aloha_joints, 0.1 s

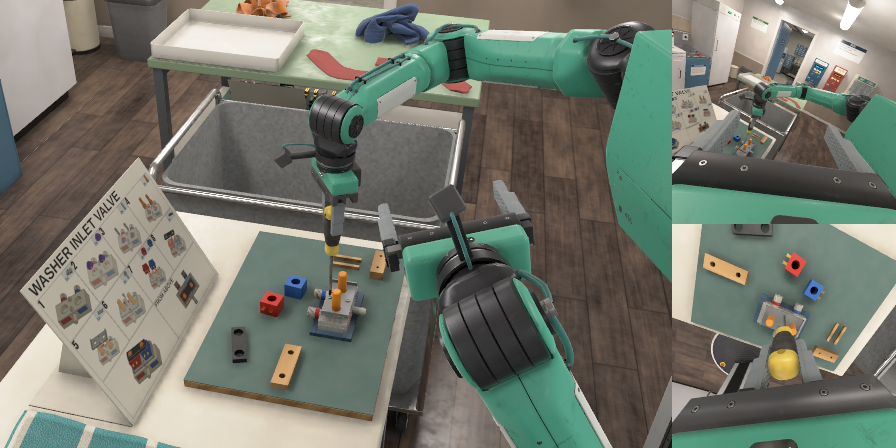R joints 51 64 -60 111 73 -90 -146, 515 -370 236, 0 0 -100, 14 -99 0, 31. L joints 44 22 -6 109 -66 86 -19, 519 123 595, -14 -99 -7, -97 12 21, 110. Torso joints 860. Base. Camera 786 742 1028, -20 -80 -57, -98 22 4
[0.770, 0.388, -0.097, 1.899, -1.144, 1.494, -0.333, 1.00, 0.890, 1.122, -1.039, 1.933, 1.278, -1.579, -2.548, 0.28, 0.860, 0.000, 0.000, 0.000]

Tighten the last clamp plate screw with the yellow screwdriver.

[0.769, 0.388, -0.096, 1.900, -1.144, 1.494, -0.333, 1.00, 0.881, 1.122, -1.039, 1.931, 1.273, -1.572, -2.524, 0.20, 0.860, 0.000, 0.000, 0.000]
